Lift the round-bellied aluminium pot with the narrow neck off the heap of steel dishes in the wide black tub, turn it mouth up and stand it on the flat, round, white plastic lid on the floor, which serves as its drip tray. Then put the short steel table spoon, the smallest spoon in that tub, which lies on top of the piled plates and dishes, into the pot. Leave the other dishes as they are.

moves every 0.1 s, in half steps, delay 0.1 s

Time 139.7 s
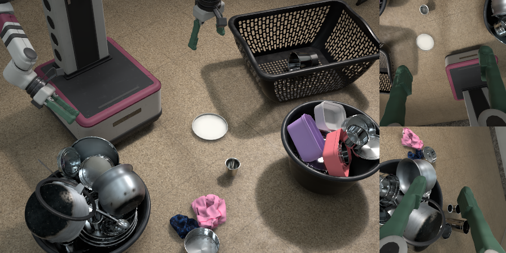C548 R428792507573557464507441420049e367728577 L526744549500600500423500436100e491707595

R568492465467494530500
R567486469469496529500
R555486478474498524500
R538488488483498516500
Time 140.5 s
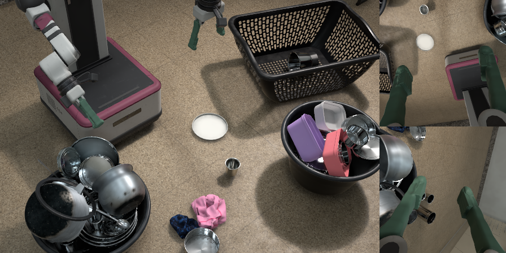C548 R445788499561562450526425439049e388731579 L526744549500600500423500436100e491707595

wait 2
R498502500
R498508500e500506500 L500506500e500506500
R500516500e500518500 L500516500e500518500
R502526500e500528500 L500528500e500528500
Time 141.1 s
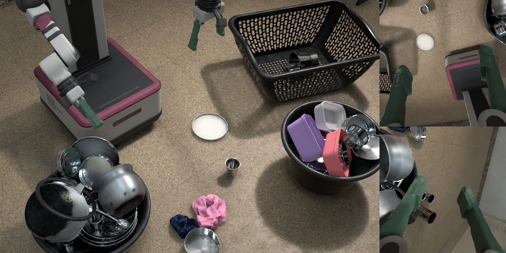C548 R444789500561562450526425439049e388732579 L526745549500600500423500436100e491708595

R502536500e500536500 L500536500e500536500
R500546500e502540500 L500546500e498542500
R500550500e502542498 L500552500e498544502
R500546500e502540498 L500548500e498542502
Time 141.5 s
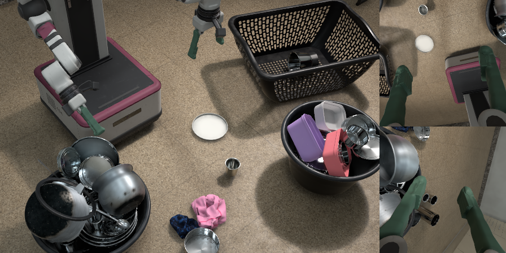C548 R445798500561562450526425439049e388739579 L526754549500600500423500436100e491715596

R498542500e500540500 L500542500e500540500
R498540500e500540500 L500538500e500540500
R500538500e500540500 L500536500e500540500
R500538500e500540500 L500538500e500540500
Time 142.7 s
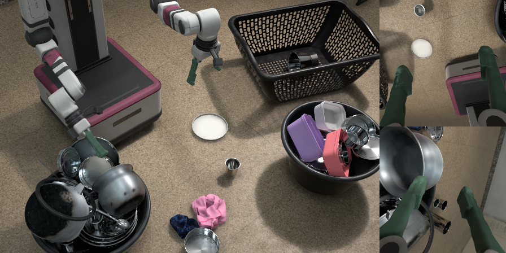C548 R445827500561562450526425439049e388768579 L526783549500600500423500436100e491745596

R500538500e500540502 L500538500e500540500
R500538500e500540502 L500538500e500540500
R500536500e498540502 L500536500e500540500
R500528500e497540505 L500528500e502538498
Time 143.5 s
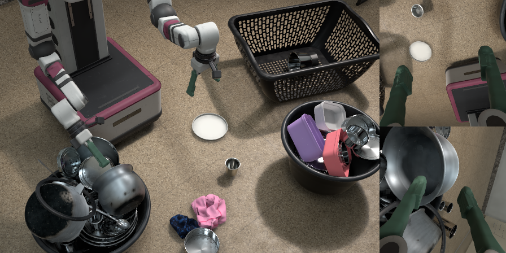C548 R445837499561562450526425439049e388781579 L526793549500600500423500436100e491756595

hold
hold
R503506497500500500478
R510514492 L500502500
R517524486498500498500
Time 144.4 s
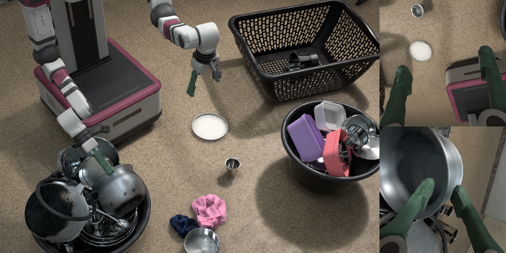C548 R450844495562561450525424440026e393780572 L526793549500600500423500436100e491757595

R507508494
hold
hold
R500500500
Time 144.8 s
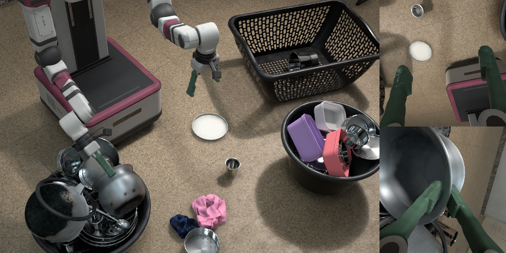C548 R451845494562561450525424440003e395780569 L526793549500600500423500436100e491757595

hold
L500500500500500500460
R500494500 L504506501494498499460
R503484497 L508510500487496499460
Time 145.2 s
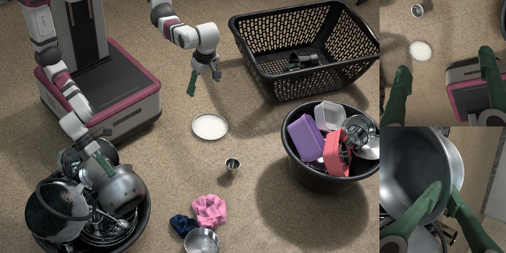C548 R451845494562560449525424440002e395780569 L526793549500600499423500436100e491757595

R513466495504500499500 L513516501482494500500
R521450493509500496500 L517520504477490499460
R538440496519504494500 L520524508471488498467
R557438498529508492500 L521526512465486499500
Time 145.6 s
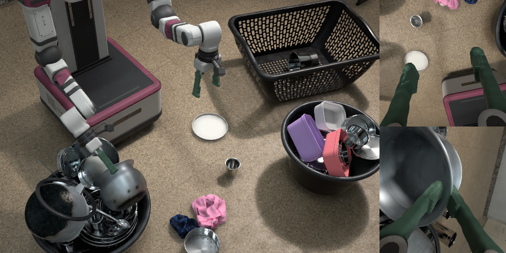C548 R455838493562563453524428435002e395780570 L529797549501599484427490432075e491761601

R575446506537512490500 L522526518464484502500
R587456516545514488500 L520526524462482502500
R591466523549514489500 L511524530460480505500
R591476532550514493500 L499522535461482508500
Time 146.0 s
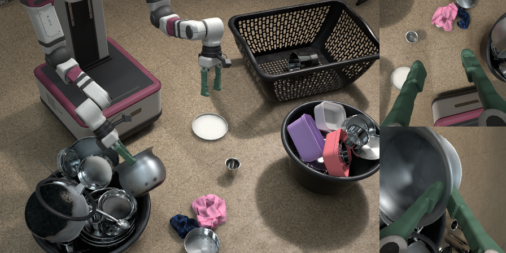C548 R472827495563571468513450414002e404778566 L534803554504591458437470429055e489771615

R590482540550514495500 L491522535463482510500
R591484544551514497500 L487520534466482512500
R588484548551514499500 L484518530470484513500
R585482553549514500500 L483514526474488512500
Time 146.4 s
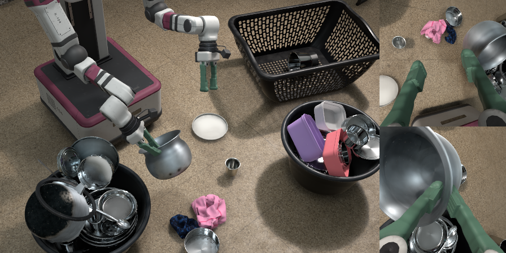C548 R492823504562578491502487401002e420772558 L531808562505576436450446432055e483779633

R582478558549514502500 L484510522480490511500
R579474561550516504500 L489506517487492507500
R568472559546514506500 L493504508493496504500
R557474555542512505500
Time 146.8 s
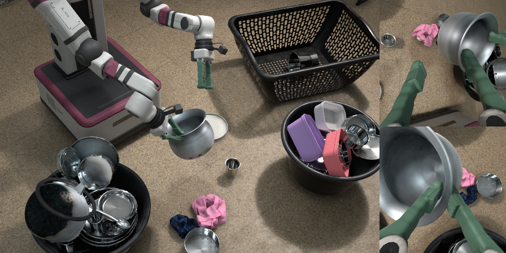C548 R510819517560579514490525404002e434761553 L529810566505568426459434437055e478780644

R539478541531510503500
R524484526519506502500
R511492512508502500500 L500498500
hold
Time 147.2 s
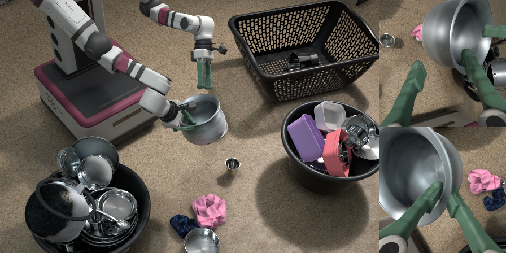C548 R518815525558577526483543411002e442752550 L529810566505567426459434437055e478781645

hold
hold
L498500492505500497500
L497500484511498496473
L495504475517494494500
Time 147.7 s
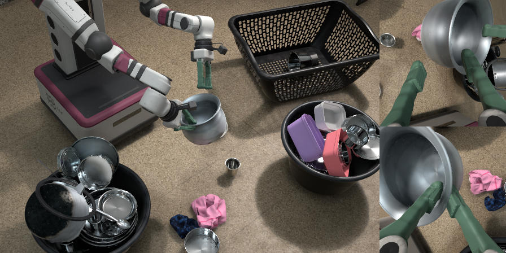C548 R518815525558577526483543411002e442752550 L528810564506569428458436435055e476780641

L493510469517494492500
L497520466511496496500
L501526469505498497460
L502522479502498498461
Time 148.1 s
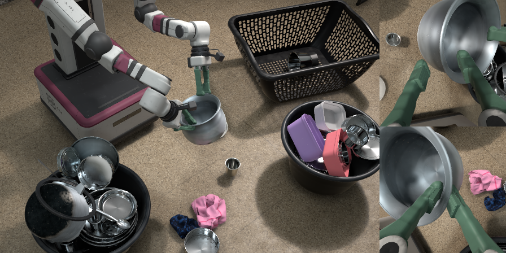C548 R518815525559577526483543411002e442752550 L528812558511575435458444428038e474779632

R500498500504500499500 L500514490
L501504496500500500500
hold
R498496500500500498500
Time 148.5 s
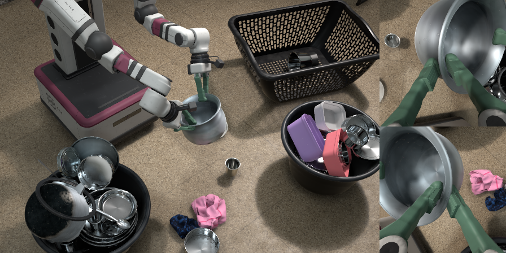C548 R518815525558577527483544412002e443751549 L528816555512576436458445428009e474778629

R498498500
hold
hold
R500498500
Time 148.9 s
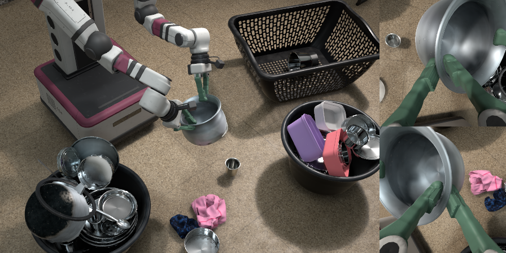C548 R518815525559577526483543412002e442752550 L528816555512576436458446427004e474778629

hold
R500500500500502500512
hold
hold
hold
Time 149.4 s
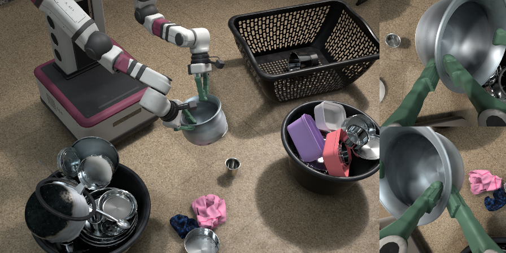C548 R518815525559577525482543411010e442752550 L528816555512576436458446427003e474778629

hold
hold
R498494498500500500522
R495488497
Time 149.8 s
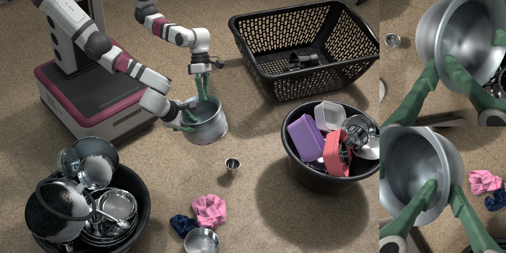C548 R518815525559577526482543412018e442752550 L528816555512576436458446427003e474778629

R486480491500498498508
R473472481496494499500
R463474469484490501500 L502500508498498500500
R453484455468484505500 L505504522499492504500
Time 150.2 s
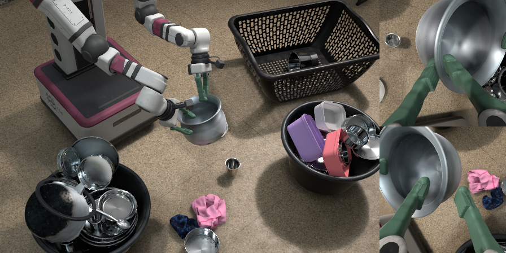C548 R515811523559577526484542411037e438756550 L528816555512576436458445427003e474778629

R450500441454474506500 L512508545498482509500
R455516432442466508500 L518514572497472513500
R458524429437462512500 L516520595495464515500
R459526433436460516500 L513520608496458517500
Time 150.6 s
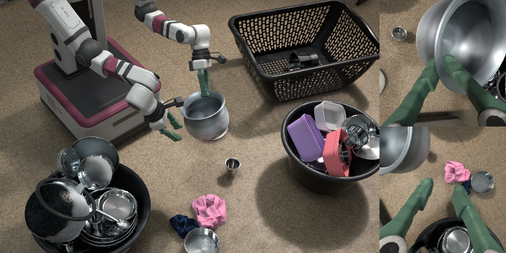C548 R504811508551586506504504400030e434760551 L531819568516576438475442422003e472780642

R457526436436458518500 L509520617496452519500
R458526437435454522500 L504520622496450519500
R459526441434454526500 L500518625498448519500
R460524447437454530500 L496516624499448516500
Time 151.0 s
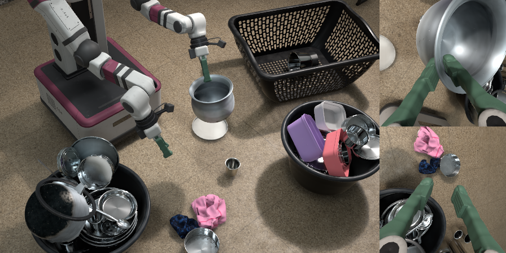C548 R494817494541589479539462416030e432763552 L532824594527578444514439422003e465779661

R459522452438452534500 L494514616499450515500
R457520454438450536500 L493512602499456513500
R459516460441450539500 L495508579498468511500
R460514468442450543500 L494504550499480506500
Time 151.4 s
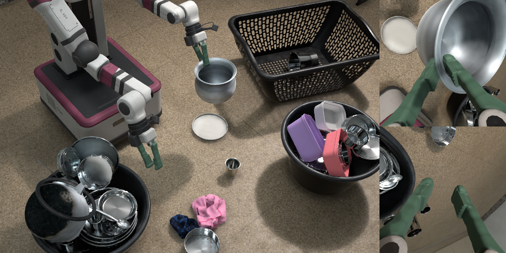C548 R485822483531582452575447460030e429766556 L531827618536581455547442433003e458774676

R462512474445450547500 L498500527500488502500
R463508481445450551500
R465504489447448557500
R468502495446444563500 L498500500
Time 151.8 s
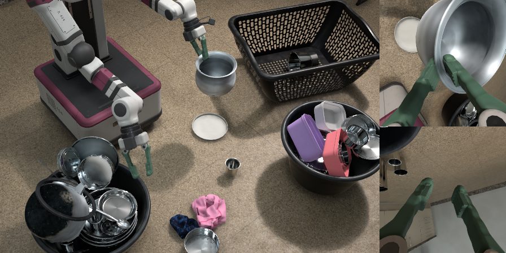C548 R477824478526568431596475511030e423770559 L531827623538582458553443437003e457773678

R473500500445440567500
R477500505446440571500
R481502506448438573500
R487504505452438574500
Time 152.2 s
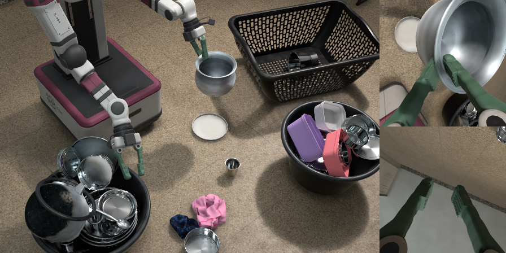C548 R471824478528553420583529548030e417774561 L530827624538582458553443437003e457773678

R488506503454436573500
R487510499458434572500
R483510487472438559500
R476506474495446534500
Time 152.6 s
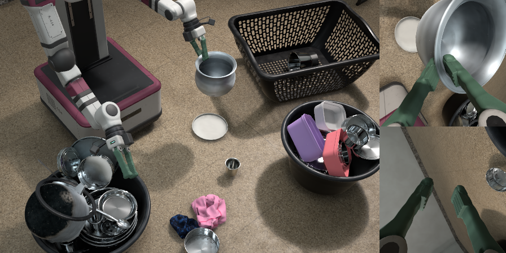C548 R469826479540544420523580555030e407776559 L530827624538582458553443437003e457773678

R478498472504448526500
R485494479492444537500
R489492486481440547500
R487492488478436550500
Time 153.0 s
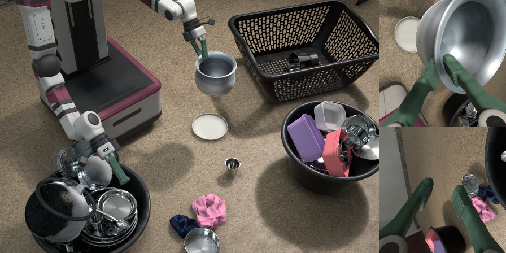C548 R464827474557554438476583550030e397774550 L530827624538582458553443437003e457773678

R486492491476434550500
R486488491478434548500
R484488493480434547500
R480486494480434547500
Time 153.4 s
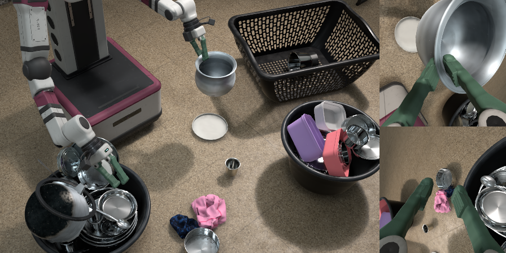C548 R461825472560567456430570511030e393769540 L530827624538582458553443437003e457773678

R478482494481432547500
R479478496483432547500
R477474499485432546500
R476470501489432545500
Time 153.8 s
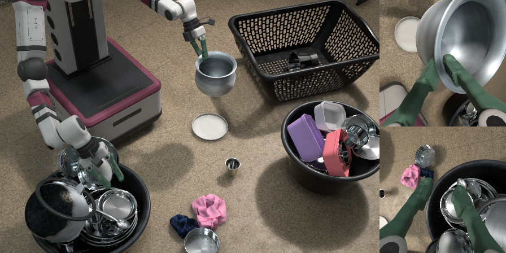C548 R457821471551582474417539461030e393762531 L530827624538582458553443437003e457773678

R476470501493434544500
R478470501494438540500
R480472500495448534500
R484478501499464525500
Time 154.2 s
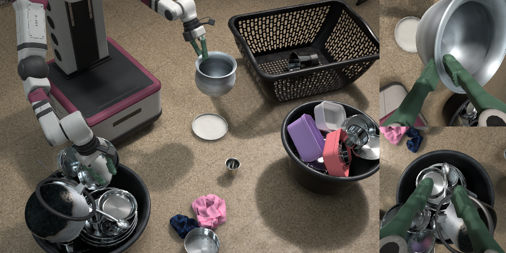C548 R451814471528595489442507419030e398753522 L530827624538582458553443437003e457773678

R492486502501478514500
hold
hold
R500500500500500500500
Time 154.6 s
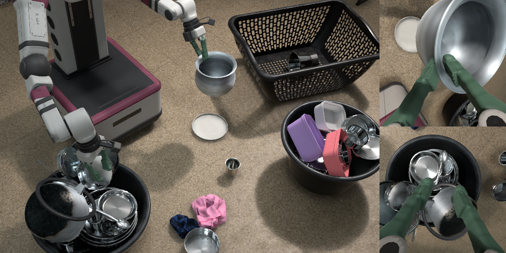C548 R449812471520598492454502411030e400751521 L530827624538582458553443437003e457773678

hold
hold
hold
L500496500
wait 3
R500502500 L500500500
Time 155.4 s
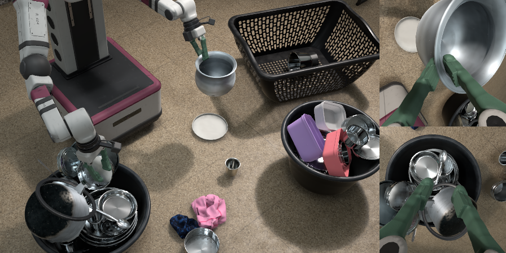C548 R449812471520598492454503411030e400751521 L530827623538582458553443437003e457773678

R500508500e500510500 L500506500e501508504
R500518500e500522500 L500516500e499518504
R500530500e498532500 L500526500e498528502
R500538500e500538500 L500536500e498536502
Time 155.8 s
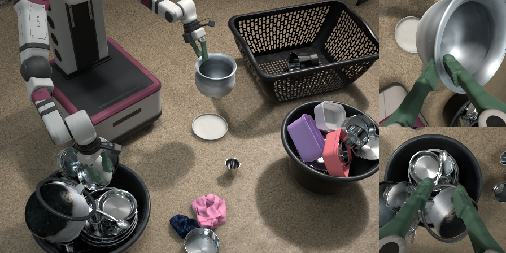C548 R449815471520598492454502411030e400753521 L531830624538582458553443437003e457775678

R500546500e500542502 L500546500e498540500
R500552500e502542502 L500552500e500542498
R500548500e502542502 L500544500e498540500
R500540500e500542500 L498538500e498540502
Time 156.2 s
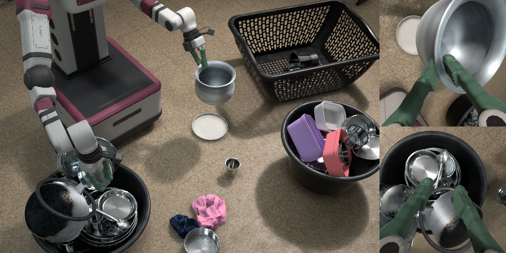C548 R449826471520598492454503411030e400762521 L531841624538582458553443437003e457784677

R500538500e498542500 L498538500e498540502
R498540500e498542500 L500540500e498540502
R500542500e500542500 L500540500e500540502
R500542500e500542500 L500540500e498540502
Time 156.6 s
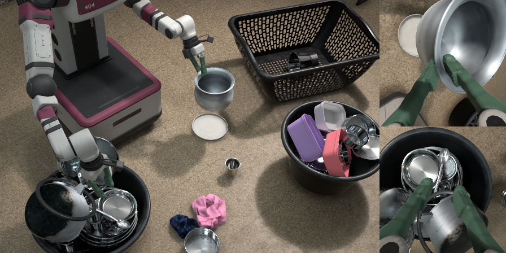C548 R449835471520598492454503411030e400771521 L531850624538582458553443437003e457794677

R500542500e500542500 L500540500e498540502
R500538500e498542500 L500536500e498540502
R500538500e500542500 L500536500e498540502
R500540500e500542500 L500538500e498540502
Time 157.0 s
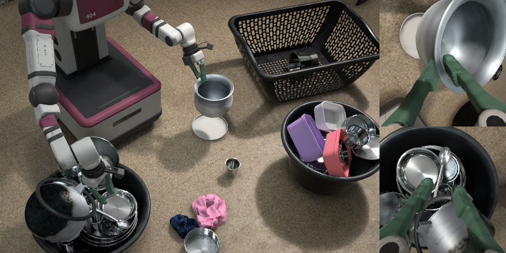C548 R449845471520598492454502411030e400783521 L531860624538582458553443437003e457805677

R500544500e500542500 L500542500e498540502
R500542500e500542500 L500540500e498540502
R500540500e500542500 L500538500e498540502
R500540500e500542500 L498538500e498540502
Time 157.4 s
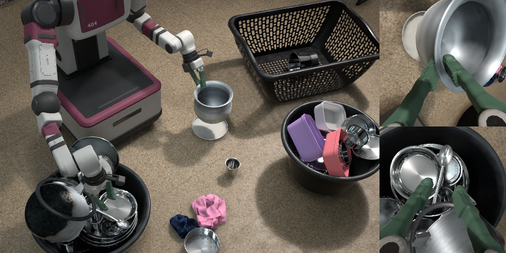C548 R449853471520598492454503411030e400790521 L531869624538582458553443437003e457812677

R500542500e500542500 L498540500e498540502
R500540500e500542500 L500538500e498540502
R500534500e498542500 L500534500e499540504
R500524500e496538499 L500524500e499536504
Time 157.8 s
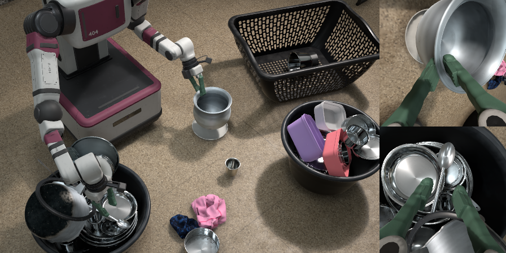C548 R449862471520598492454503411030e400799521 L530878624538582458553443437003e457821677

R498516500e498524498 L500512500e499522504
hold
R500500500 L500500500
hold
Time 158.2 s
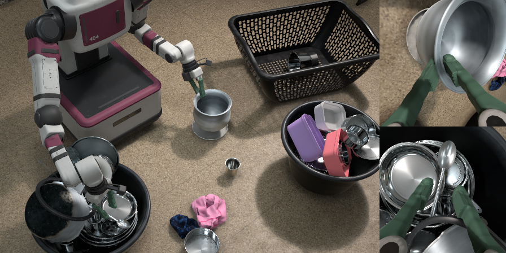C548 R449865471520598492454502411030e400805521 L530880624538582458553443437003e457827678

hold
R502510498500500502492 L500504500498500500500
R505518497 L500510500
R510528498503500503500 L498516500500500502500
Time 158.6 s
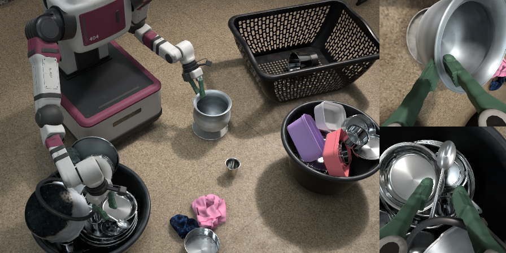C548 R450867471519598493454503411030e402804521 L530882624537583458553444437003e458827678

R510534498503500505500 L498520500502500502500
R508532500503500505500 L498524500
R504524501 L498522500500500500500
R502518500 L498518500500500502500
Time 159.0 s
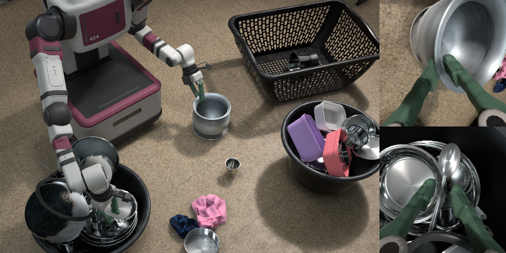C548 R451874471516599495454503411022e409799519 L530887624536584459554445436003e458827676

R502514500498500500478 L498514500
R502510500 L500508500
L498508502500500500512
hold
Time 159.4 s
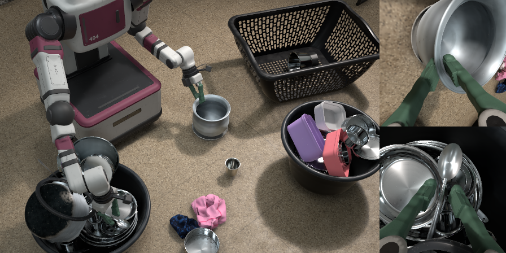C548 R451876471516599495454503411018e411798519 L530888624536584459554446436003e458828676

R500502500
L500508500
hold
hold
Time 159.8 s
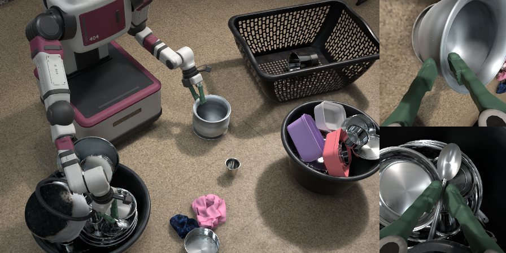C548 R451876470516599495454503411004e411798519 L530889624536584459554446436018e458828675

hold
hold
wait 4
R507496496499500496500 L497492505500500500522
R515490495498500492500 L492482510500500500512
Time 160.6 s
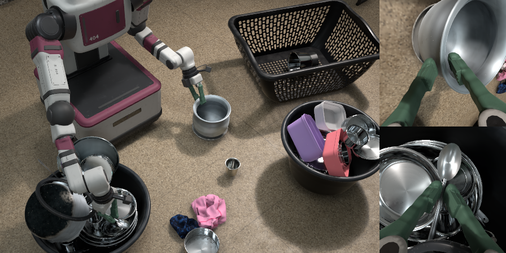C548 R451876470516599495454503411004e411798519 L530889624536584459554446436018e458828675

R528480490495502487500 L490466510500502500500
R541470491496506482500 L491452506500504498500
R555460507506514478500 L500444490499512496500
R565454525517522476500 L513440466500520492500
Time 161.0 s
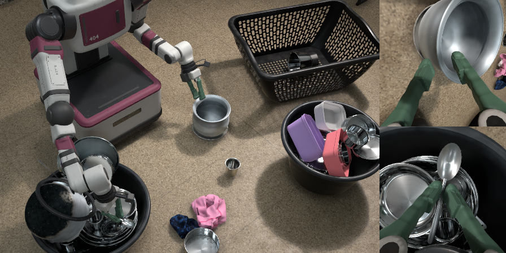C548 R458872469525597492452505412004e411799519 L528882626536584459553445435032e456826679

R575452545530528479500 L526442439500528490500
R583452562537532484500 L534444419499536488500
R587456571540532487500 L535446408499540486500
R588462575541534489500 L531448405499540486500
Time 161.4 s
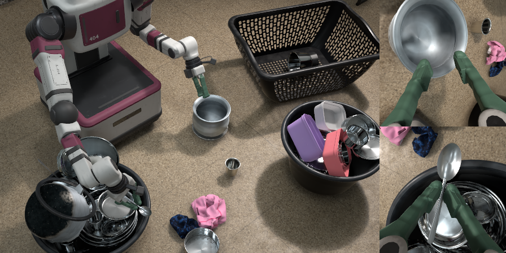C548 R476861480540591506436533430004e416799521 L534868611532581450531442425030e469830672

R588468577539534492500 L524446405499542486500
R586470578538534494500 L518444404499542484500
R587472579536534498500 L510440406498542482500
R585474582535532501500 L503436407498542482500
